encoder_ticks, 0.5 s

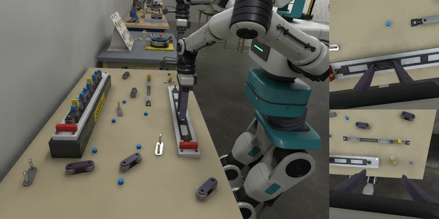R joints 133 48 -122 100 -63 88 -137, 449 -269 187, 0 0 -100, 0 -100 0, 128. L joints 118 23 -126 104 -68 63 -108, 434 107 41, 0 0 -100, 8 -100 0, 66. Torso joints 341. Base. Camera 497 939 479, 1 -89 -46, -100 -3 5
3559,2599,663,3184,1330,3050,491,128,3387,2314,619,3231,1270,2762,818,66,341,0,0,2048

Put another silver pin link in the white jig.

3559,2598,663,3182,1331,3052,491,128,3458,2345,669,3217,1341,2855,775,66,340,0,0,2048
